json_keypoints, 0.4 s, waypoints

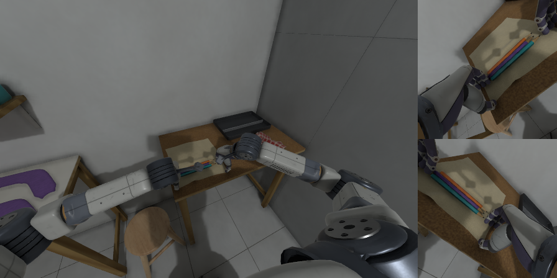R 488 -263 16, 0 0 -100, 99 12 0, 42, tips 15 18 124, 21 75 126, 4 76 125, -12 76 121, -28 78 109. L 491 -47 16, 0 -1 -100, -99 16 0, 43, tips 15 -18 124, 21 -76 125, 4 -76 125, -12 -76 122, -28 -78 109. Camera 128 -34 520, 71 -31 -63, -40 -92 0
{"right": {"points": [487.7, -263.2, 136.3, 457.3, -267.0, 16.2, 518.9, -259.8, 16.4], "thumb": [15.0, 18.3, 124.4], "index": [21.1, 75.1, 125.7], "middle": [4.2, 75.6, 125.2], "ring": [-12.1, 76.3, 121.4], "little": [-27.6, 78.2, 109.3]}, "left": {"points": [491.5, -46.1, 135.9, 460.5, -41.6, 15.8, 522.4, -51.8, 15.9], "thumb": [14.8, -17.9, 124.3], "index": [20.9, -75.7, 125.3], "middle": [4.1, -75.9, 124.8], "ring": [-12.4, -76.2, 121.7], "little": [-27.7, -77.9, 109.3]}}

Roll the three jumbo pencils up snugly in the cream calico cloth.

{"right": {"points": [487.6, -263.1, 130.8, 457.3, -266.9, 10.7, 518.7, -259.7, 10.9], "thumb": [15.0, 18.0, 124.4], "index": [21.2, 75.6, 125.7], "middle": [4.2, 75.7, 125.3], "ring": [-12.1, 76.0, 121.4], "little": [-27.5, 78.2, 109.3]}, "left": {"points": [491.5, -46.1, 130.8, 460.7, -41.6, 10.8, 522.2, -51.8, 10.9], "thumb": [14.6, -17.5, 123.8], "index": [20.9, -76.3, 125.7], "middle": [4.1, -74.8, 125.8], "ring": [-12.4, -76.5, 121.6], "little": [-27.6, -78.6, 109.3]}}
